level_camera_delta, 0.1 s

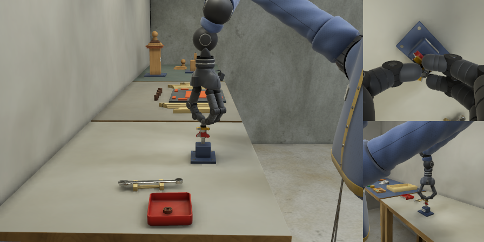R 73 322 1313, 0 100 1, 64 0 -77, 2, tips 0 -14 158, 15 7 158, -15 15 161. Base. Camera 440, 0 23 97, 100 1 0

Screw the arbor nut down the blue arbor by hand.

R502500497500545500498t500504498i500500500m500494497 B500500500
